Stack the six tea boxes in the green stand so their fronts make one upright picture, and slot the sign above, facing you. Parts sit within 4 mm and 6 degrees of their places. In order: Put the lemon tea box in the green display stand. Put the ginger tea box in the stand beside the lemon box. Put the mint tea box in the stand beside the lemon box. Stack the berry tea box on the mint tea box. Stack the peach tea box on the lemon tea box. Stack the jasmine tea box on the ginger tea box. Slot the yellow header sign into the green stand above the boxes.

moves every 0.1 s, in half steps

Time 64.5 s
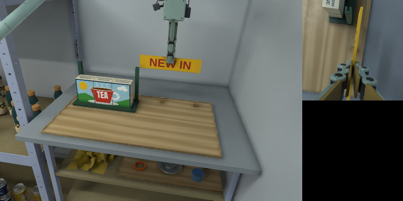C529 R521565476501600501514499599004e478463368

R403446502
R399460503
R395478504
R393490502
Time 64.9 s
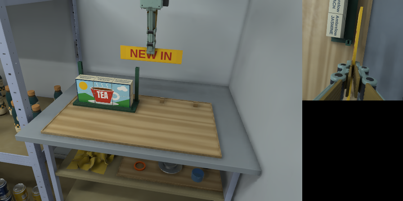C529 R499558477501600500514499599004e466452366

R391498502
R391496502
R391498502
R393498502
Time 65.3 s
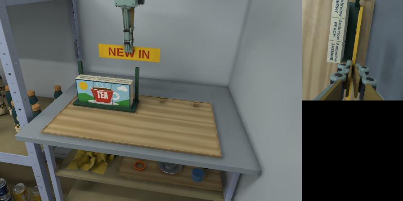C529 R475557477501600500514500599004e453446365

R401500502
R411502503
R429506501
R449512501
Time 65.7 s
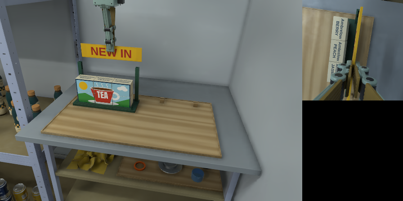C529 R457558478501600500514500599004e442444365

R472520501
R488522500
R498514498
R500504500
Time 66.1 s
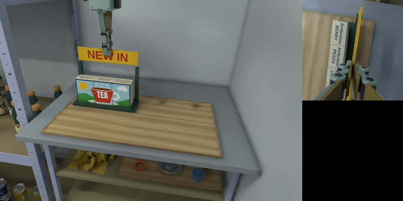C529 R455562478500600500514500599004e441445365

hold
hold
R500502500
R500506500
R500510500
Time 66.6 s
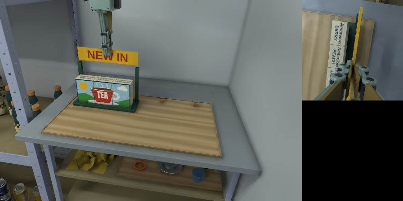C529 R455563478500600500514500599004e441445365

R500514500
R500516500502500500500
R500520500
R500520500
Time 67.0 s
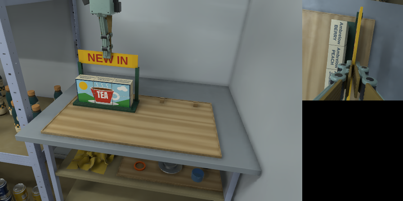C529 R455566478500600500514500599004e441445366

R500520502
R500518500
R500518500
R500518500
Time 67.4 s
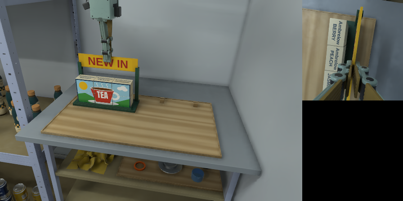C529 R455570478500600501514499599004e441447367

R500516500
R500512500
R500506500
R500502500
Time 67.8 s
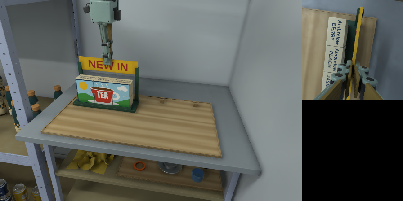C529 R455573478500600501514499599004e441448367

hold
hold
R500500500500500500524
hold
hold
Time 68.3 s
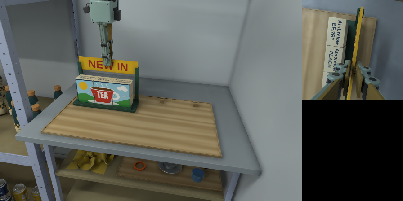C529 R455573478500600501514499599019e441447367

hold
hold
hold
hold
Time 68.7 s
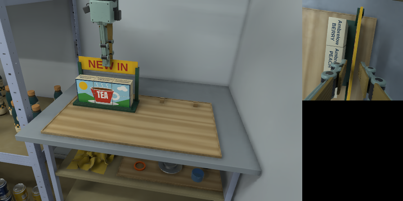C529 R455573478500600501514499599030e441447367

hold
hold
R500488500
R500474500500500500540
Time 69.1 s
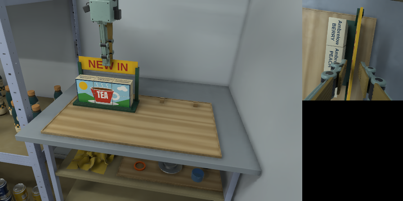C529 R455571478500600501514499599030e441447367

R500454498500500500540
R499442492498500500540
R498426478498500500540
R495418462498500500537
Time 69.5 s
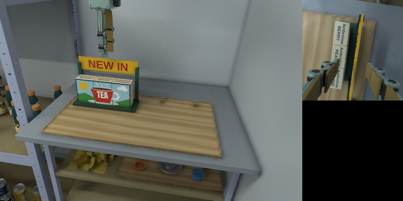C529 R454558475500600501514499599075e440442363

R491420443
R490432427
R488448413
R486464407
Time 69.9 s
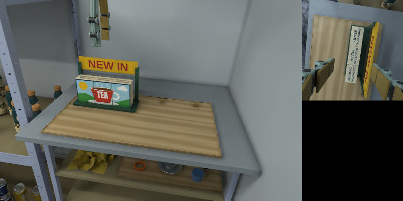C529 R452545459500600502514498599090e438425348

R488484415
R490494427
R494500446
R495500462
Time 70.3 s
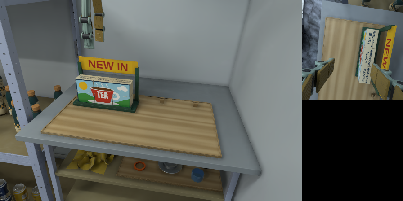C529 R450543445500600502514498599090e437414336

R497500484
hold
R500504500
hold
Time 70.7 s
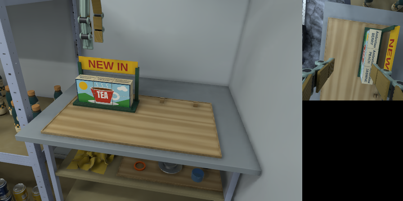C529 R450543443500600500514500599090e437414335

hold
hold
hold
hold
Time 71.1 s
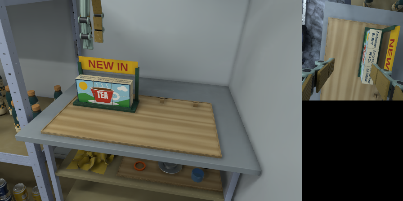C529 R450543443500600500514500599090e437414335

hold
hold
hold
hold
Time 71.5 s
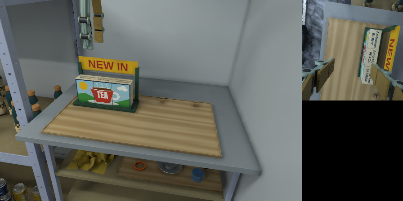C529 R450543443500600500514500599090e437414335

done
